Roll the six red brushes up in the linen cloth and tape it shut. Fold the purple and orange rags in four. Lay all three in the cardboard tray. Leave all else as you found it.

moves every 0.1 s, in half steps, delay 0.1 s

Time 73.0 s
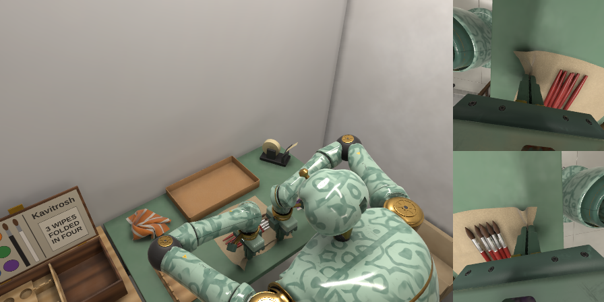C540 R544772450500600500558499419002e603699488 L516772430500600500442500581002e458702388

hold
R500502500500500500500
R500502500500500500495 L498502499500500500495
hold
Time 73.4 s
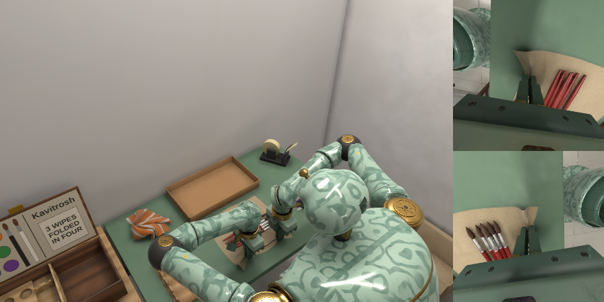C540 R544772450500600500558500419002e603699488 L515772431500600500442500581002e458703387

hold
L500502500
hold
hold
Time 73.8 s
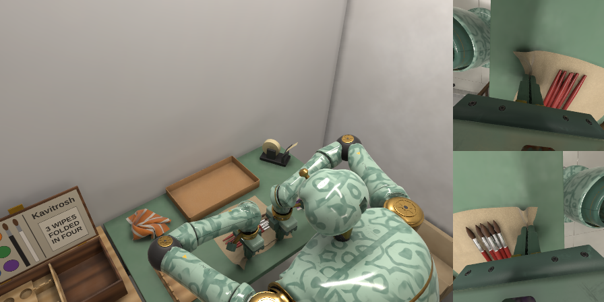C540 R544772450500600500558500419002e603699488 L515772431500600500442500581002e458703387

hold
hold
hold
hold
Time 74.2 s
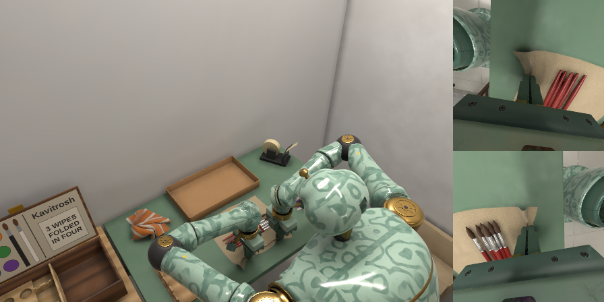C540 R544772450500600500558500419002e603699488 L515772431500600500442500581002e458703387

hold
hold
hold
hold
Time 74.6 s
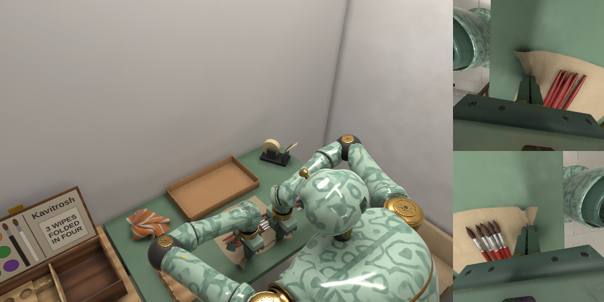C540 R544772450500600500558500419002e603699488 L515772431500600500442500581002e458703387

hold
R498492504e504502502 L497492501
R496482507 L495482504
R498476508 L495474506
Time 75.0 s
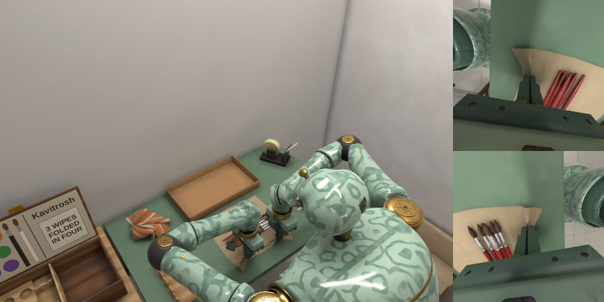C540 R544770451500600500558500419002e603699488 L515770431500600500442500581002e458701387

R498474508 L493474505
R494474511496500498500 L491476509496500498500
R492476516493500496500 L489478512495500497500
R491480518492500494500 L485480515494502495500
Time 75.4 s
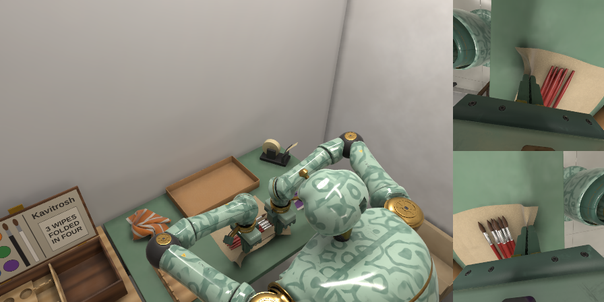C540 R542765453501600497558497419002e604695488 L513765433501600498442502581002e458698387

R490482519492500494500 L484482517492500494500
R487484520490500493500 L484486518489500492500
R486488522489500492500 L483488520488500494500
R485494524489500492500 L482492522486500493500
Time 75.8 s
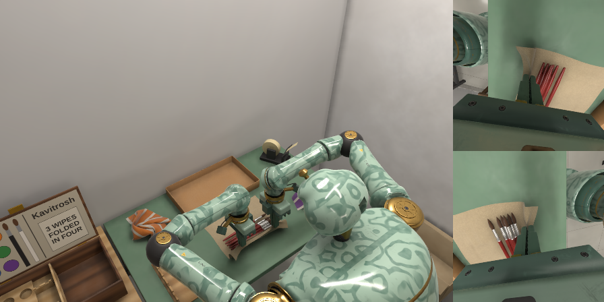C540 R539761458507599490558488419002e603694488 L509762438507599490442512581002e459697388

R485498524488500489500 L482496522487500491500
R485500524486500488500 L482502522487500491500
R486504522486500488500 L483504520487500491500
R489508521488500489500 L486508518486500493500
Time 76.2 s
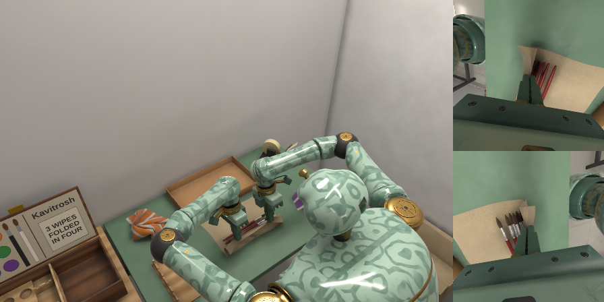C540 R536761463514597479556474421002e598696487 L506762443515597480444525579002e461699391

R491510518489500492500 L488510514486500493500
R493512514489500492500 L488512514487500491500
R492512511489500492500 L489512512489500492500
R495508509494500495500 L493508505493502496500
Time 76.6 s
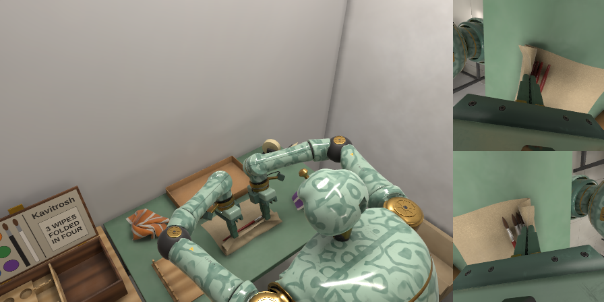C540 R534764466520593470554464424002e594699485 L503764446522593471446536576002e465702395

hold
R503500499 L499500497499500502500
hold
hold
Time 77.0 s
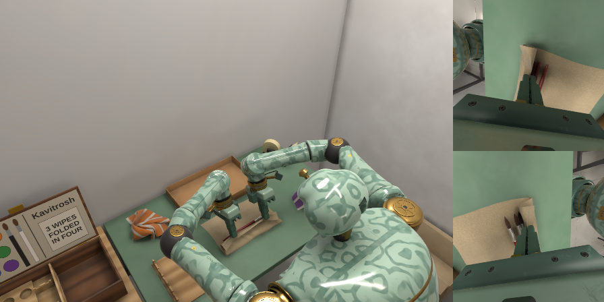C540 R533764467521593469554463424002e593699485 L503764446522593470446538576002e465702396

hold
hold
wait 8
R500502504497500496500 L496502503498500499500
R497502510496500495500 L492502507495500497500
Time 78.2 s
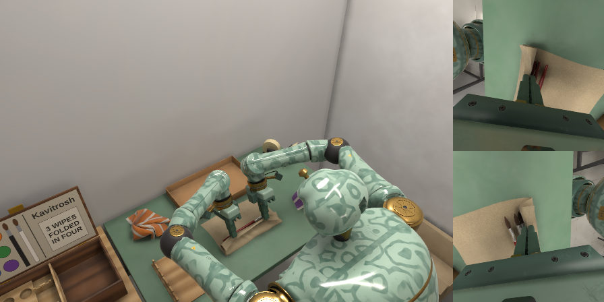C540 R533764467522592468553462425002e592700485 L503764447522592469447538575002e466702396

R494502512496498495500 L489502508493500496500
R494502511496498495510 L489504508495500497510
R497504510497500496508 L490504506498500499508
R497504510501500498510 L495504506499500502510
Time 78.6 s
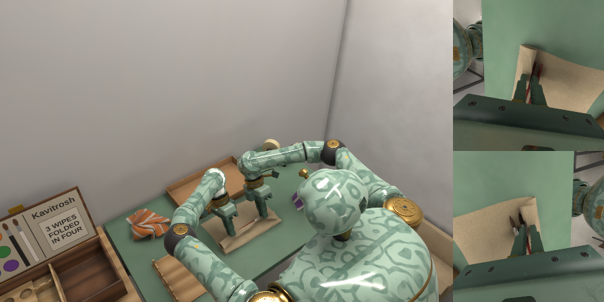C540 R532765469524590465552457426012e589701484 L501765449525591466448542574012e468704398

R496502507 L496502507
R495500506502500501500 L495502506
R496494507506500505500 L493492505507500504500
R497484510513500509500 L492482507513500509500
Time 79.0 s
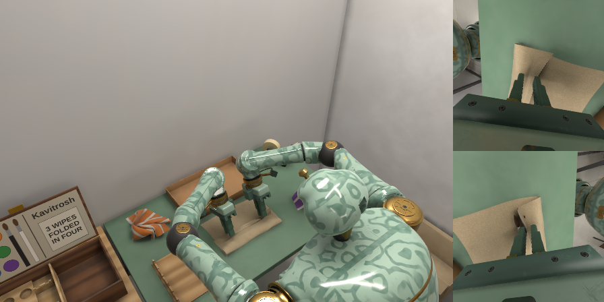C540 R531765471523592467553460425020e589701484 L500765450524592467447540575020e468704399

R496476512517500511500 L492476507516500513500
R495476513517500511500 L492478507517500511500
R495478513517500511500 L490478506517500511500
R496480512515500510500 L491480504515500510500
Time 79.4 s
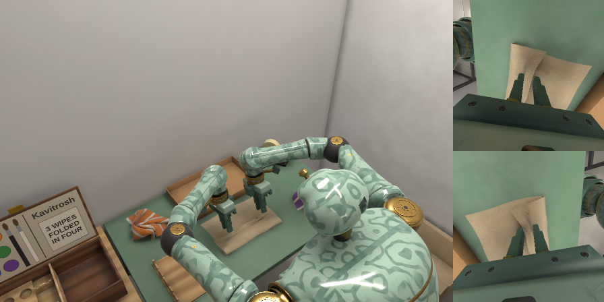C540 R529760474515597479556474421020e593697485 L497760452515597479444526579020e465699395

R499486506510500507500 L494486503510500507500
L499494502
hold
hold
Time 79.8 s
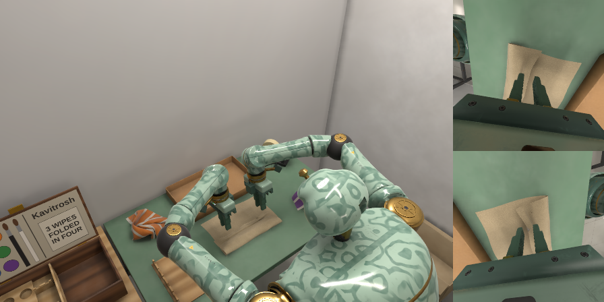C540 R529759475512598483557479420020e594695485 L497759453512598483443521580020e464698394

R503502490505500503517 L508502493505500503517
R505506482510500507534 L515506488510500507534
R507508479511500508500 L518508487511500508500
R506508480510500507517 L520508488510500507517
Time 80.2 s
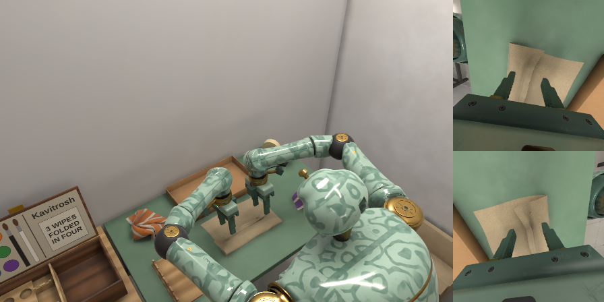C540 R530760472508599489558487419054e597695486 L499760451508599489443514581054e462698392

R504508479510500507500 L518508487510500507500
R504508479511500508517 L517506489511500508517
R505506478511500508500 L518506487511500508500
R506508480510500507500 L517508489510500507500
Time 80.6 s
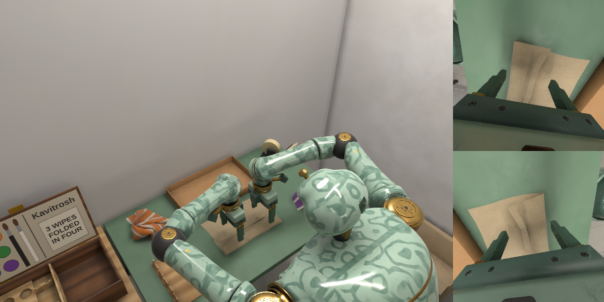C540 R531762468502600497558497419088e599695487 L503762449502600497442503582088e461698391

R504512488 L511512492507500504500
R502518496502500501500 L504518497
R501520498 L501520498
R501520498 L500518500
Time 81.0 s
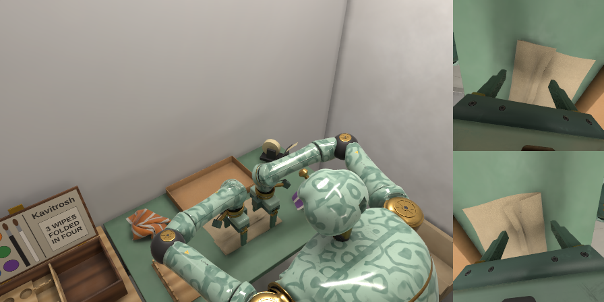C540 R531765467500600500558500419088e599697487 L504766448500600500442500582088e460700390

R501518498 L501518498
R500518500 L501520498
R500520500 L500520500
R501518498 L500516500
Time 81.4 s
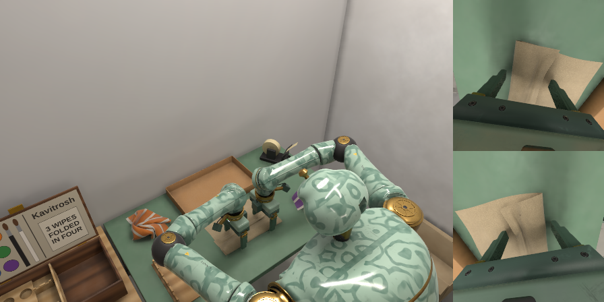C540 R531770467500600500558500419088e599700487 L504770448500600500442500582088e460703390

R501510498 L501510498
hold
hold
hold
hold
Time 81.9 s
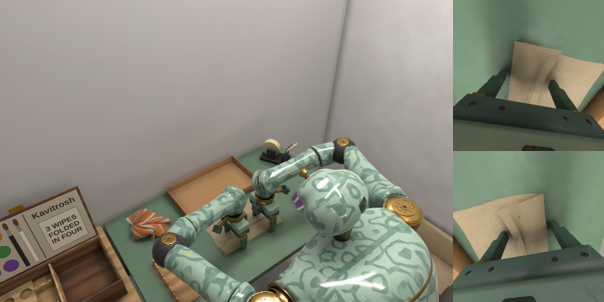C540 R531771467500600500558500419088e599701487 L504771448500600500442500582088e460704390

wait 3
R501498498500500500496 L501498498500500500496
R502498496500500500492 L502498496500500500493
R503498495 L505500496
R505498496500500500497 L505500496500500500496
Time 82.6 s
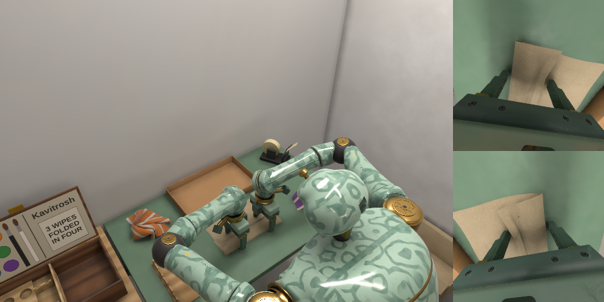C540 R531771466500600500558500419080e599701487 L505771447500600500442500582081e460704390

R505498496
R503500495500500500496 L503498495500500500496
R502500496 L503498495
R503498495500500500496 L503498495500500500496
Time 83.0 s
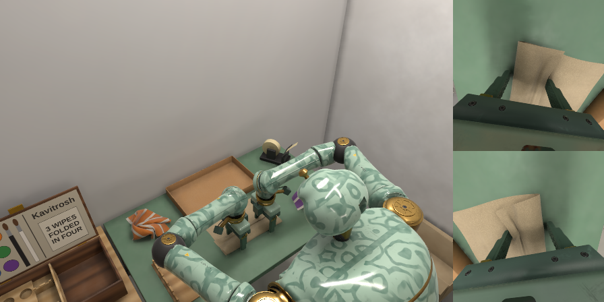C540 R532771465500600500558500419073e599701487 L505771446500600500442500582073e460704390

R505498496
R505498496500500500496 L503500495500500500496
L505500496
R502500496500500500496 L505500496500500500496
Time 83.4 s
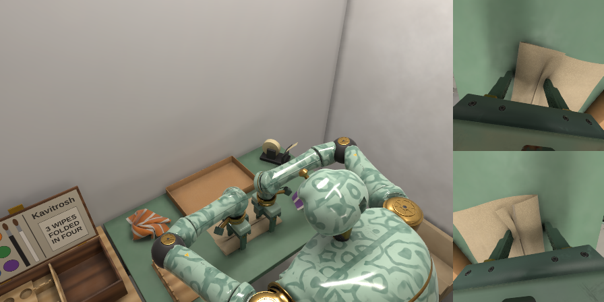C540 R532771465500600500558500419065e600701487 L506771446500600500442500582065e460704390

R503500495 L505498496
L503498495
R504498497
hold
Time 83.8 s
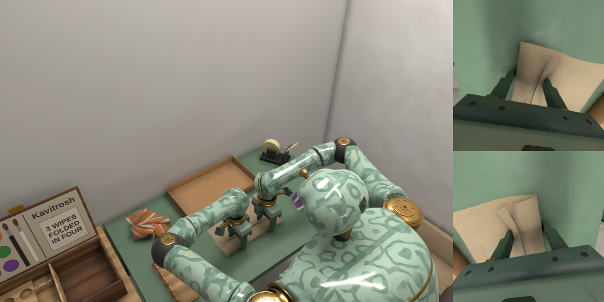C540 R533771464500600500558500419061e600701487 L506771445500600500442500582061e460704390

hold
hold
hold
hold
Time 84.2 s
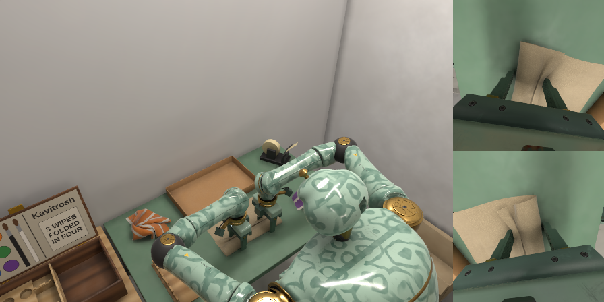C540 R533771464500600500558500419061e600701487 L506771445500600500442500582061e460704390

hold
R501498498500500500497 L501500498500500500497
R502498496500500500493 L502500496
L502498496500500500496
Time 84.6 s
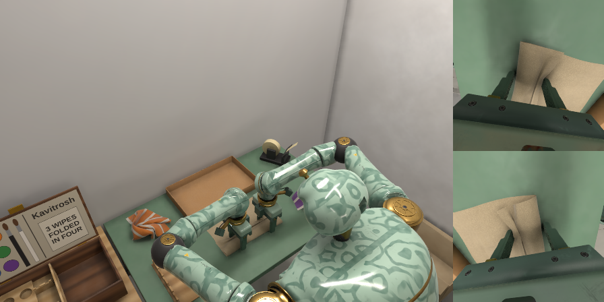C540 R533771464500600500558500419054e600701487 L506772445500600500442500582058e460704390

R502500496500500500496 L504498497500500500493
R502500496 L504498497
R503498495500500500497 L502500496500500500495
L502498496
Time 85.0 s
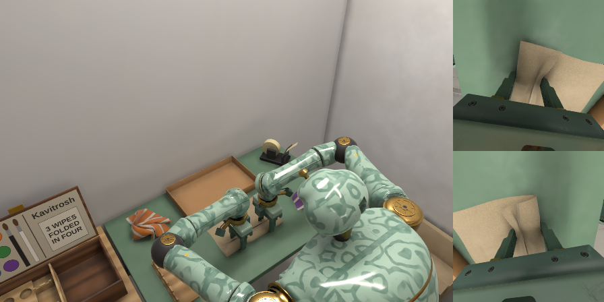C540 R533771463500600500558500419048e600701487 L507771444500600500442500582047e460703390

R504500497500500500494 L502498496500500500496
R504500497 L502500496
L502500496
R502498496 L502500496
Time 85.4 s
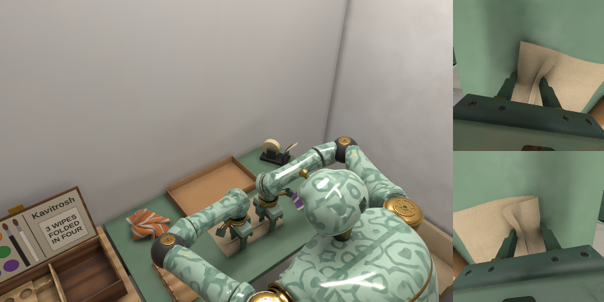C540 R534771463500600500558500419047e600701487 L507771444501600500442500582047e460703389

hold
hold
hold
R500498500500500500510 L500498500499500502510
R500498500500500500504 L500498500499500502505
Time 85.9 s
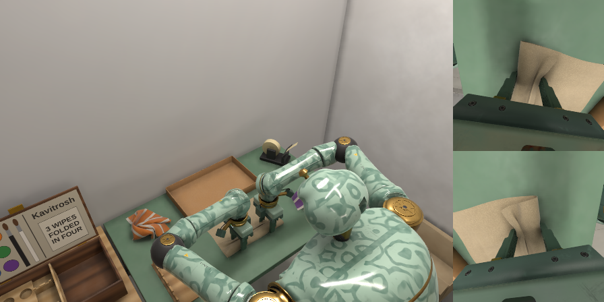C540 R534771462500600500558500418047e600700487 L507771444500600500442500582047e460703390

hold
hold
hold
hold
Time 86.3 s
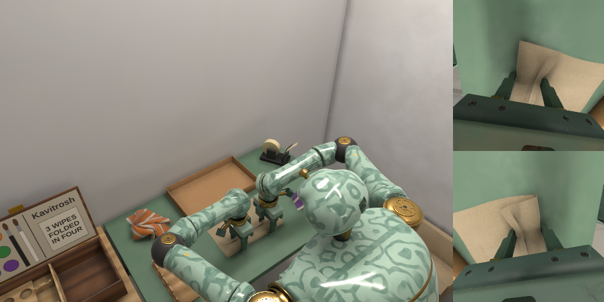C540 R534771463500600500558500418051e600700487 L507771444500600500442500582052e460703390

hold
hold
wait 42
R501498498500500500507 L501498498500500500507
hold
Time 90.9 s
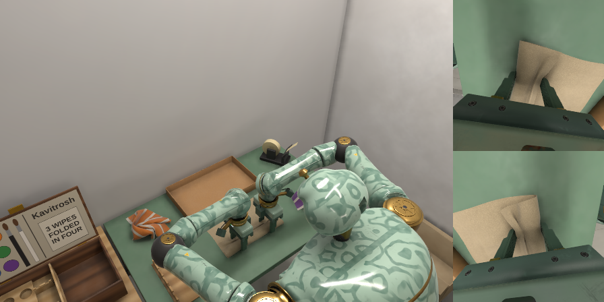C540 R534771463500600500558500418055e600700487 L507771444500600500442500582052e460703390

hold
hold
R500490500 L500490500
R500472500 L500472500
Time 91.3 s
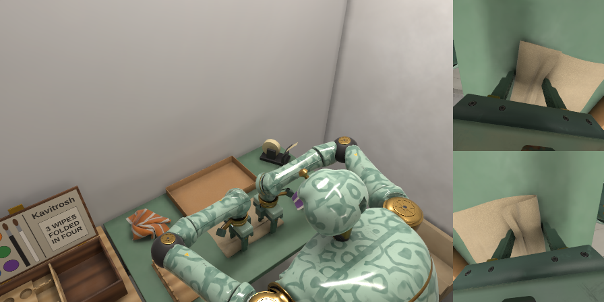C540 R534771462500600500558499418058e600700487 L507771444500600499442500582059e460703390

R503460499 L500460500
R503458499 L501458498
R495466509500500500495 L495466506500500500494
R488474523 L481476519
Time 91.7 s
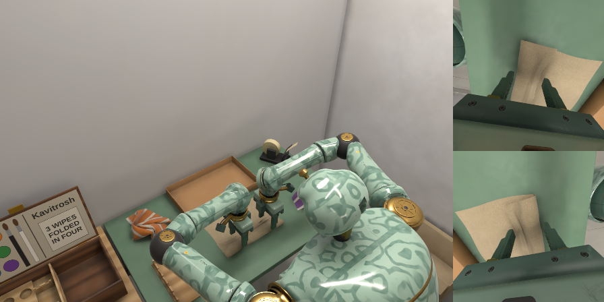C540 R534763463500600500558500418058e601695487 L507763444500600500442500582059e460697389

R482486538500500500491 L468484531500500500488
R478494551 L460492542
R475498557500500500492 L455498547500500500492
R471498559 L452500549
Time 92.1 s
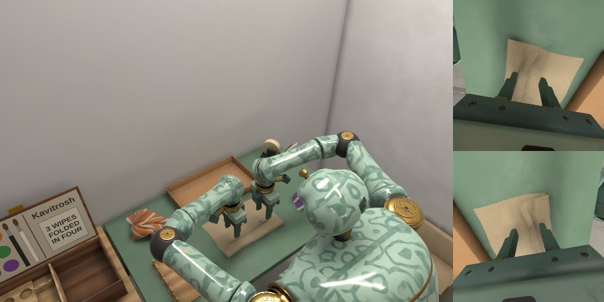C540 R530760472500600499558499418036e599695487 L500760452500600499442501582037e461698391

R471500559502500501492 L453500547502500501492
R475502557 L454502546
R479508550 L459510540
R481516535 L471518530
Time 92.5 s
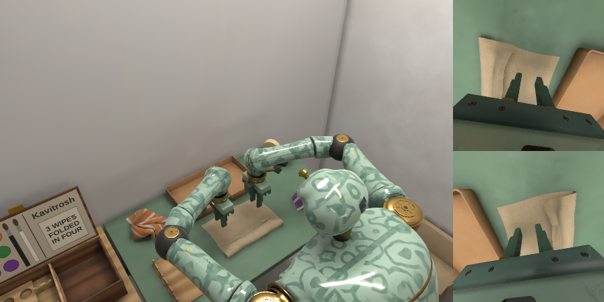C540 R524761485501600499558499418028e595698486 L489761462500600499442501582029e464701394

R486524527 L479526523
R489530521 L483530520
R492524516 L488524514
L496510507
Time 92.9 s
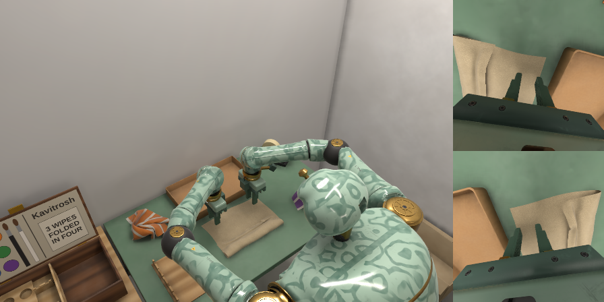C540 R521767491501600499558499418028e592702485 L485767467500600499442501582029e467705397

R500500500
hold
hold
R500510500 L499510497
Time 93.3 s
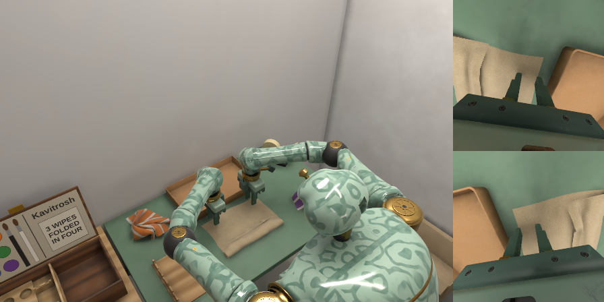C540 R520767491500600500558500418028e592703485 L484768467500600500442500582029e467705397

R498518499 L501518498
R498518499 L500518500
R500514500 L500512500
R500510500 L501510498
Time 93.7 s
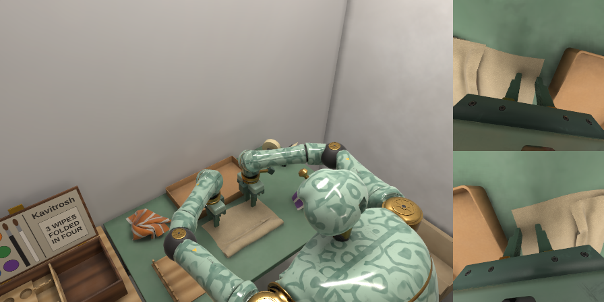C540 R520771491500600500558500418028e591705485 L484771467500600500442500582029e467707397

R501506498 L501506498
R501502498 L500502500
hold
R500500500
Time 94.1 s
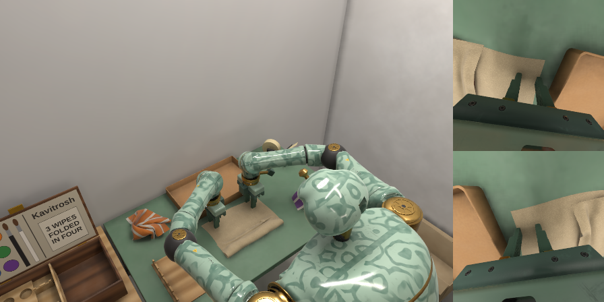C540 R520772491500600500558500418028e591706484 L484772467500600500442500582029e467708397

L501502498
R501500498500500500496 L501502498500500500494
hold
R502498496500500500493 L502502496500500500490
R503498495 L503502495
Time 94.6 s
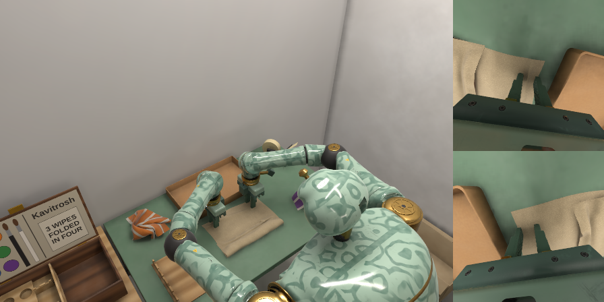C540 R520772491500600500558500418018e591706485 L485772467500600500442500582019e467708397

R505500496500500500497 L503502495500500500496
R504500497 L503502495
R502498496500500500496 L503502495498500499496
R502498496 L503502495
